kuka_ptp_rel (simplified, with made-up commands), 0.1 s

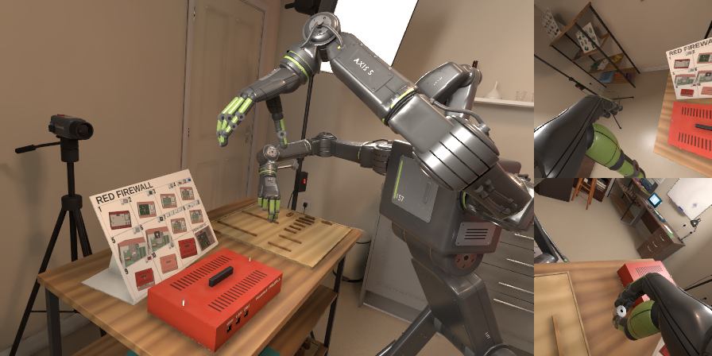R joints 82 76 -90 101 123 -66 -70, 399 -306 155, -1 2 -100, 8 100 2, 11, tips 15 34 124, 24 60 126, 6 60 125, -10 43 56, -22 42 51. L joints 111 23 -69 72 71 -99 45, 578 120 478, 0 0 -100, -100 0 0, 96, tips 15 12 123, 21 -106 124, 4 -106 125, -13 -107 122, -28 -104 102. Torso joints 442. Base. Camera 708 723 568, -25 -93 -25, -97 23 11

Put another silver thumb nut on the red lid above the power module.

R: PTP_REL {A1 1.29, A2 -4.97, A3 -0.97, A4 -2.71, A5 0.66, A6 -0.64, A7 -0.53}
R: GRIP(0.0)
L: PTP_REL {A1 0.27, A2 -0.18, A3 0.05, A4 -0.40, A5 0.07, A6 -0.13, A7 -0.20}
SET_torso({t1 -2.3})
